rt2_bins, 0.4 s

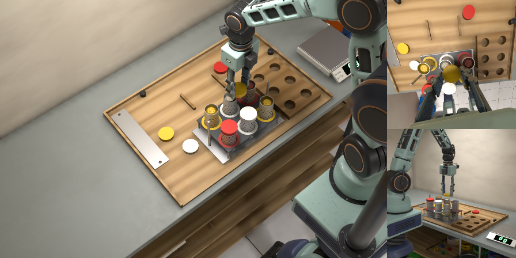R 462 33 180, 0 0 -100, 12 -99 0, 49. Base. Camera -191 656 1286, 46 -32 -83, -62 -78 -5

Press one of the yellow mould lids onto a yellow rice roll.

0 80 90 121 128 129 128 187 128 128 128
